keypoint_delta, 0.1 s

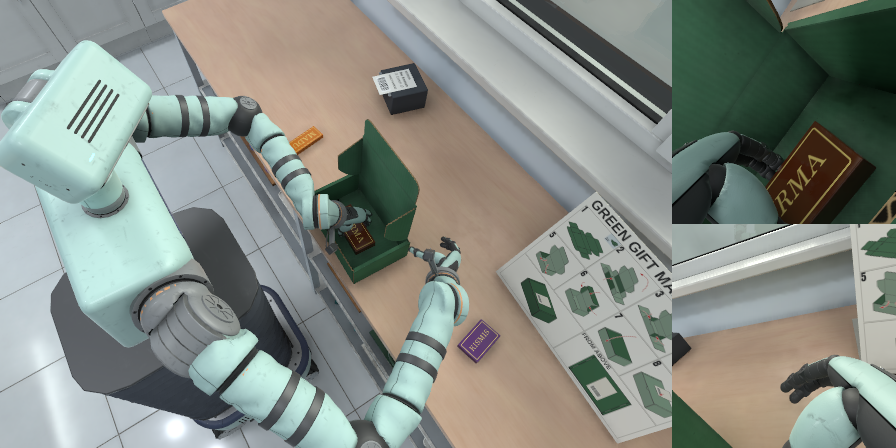R 175 880 412, -44 54 72, 90 28 35, 72, tips 12 -3 104, 18 82 105, 3 81 105. L 11 1004 523, -5 99 10, -89 0 -45, 54, tips 13 -5 105, 18 -72 106, 3 -72 106. Base. Camera 1021, -3 88 47, 100 4 0

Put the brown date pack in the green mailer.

R508492486508519505531526485t500494499i500504500m500506500 L499500500497501498505501502t500502500i500499500m500499500 B500500500
